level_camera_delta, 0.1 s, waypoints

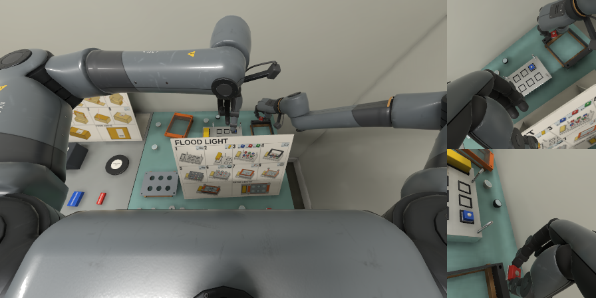R 188 573 487, 10 97 21, -74 -7 67, 6, tips 16 30 124, 25 60 125, 6 45 66, -13 42 59. L 27 371 288, 2 87 -49, 6 -49 -87, 37, tips 17 -20 124, 26 -73 125, 6 -73 125, -13 -41 66. Base. Head 0 62. Camera 689, 0 88 47, 100 0 0

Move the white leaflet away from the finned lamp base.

R500501502499499499494t502508498i499494497m500500499r500500500 L500502503500501500501t500501500i500500500m500501500r500501500 B501500500 E500500
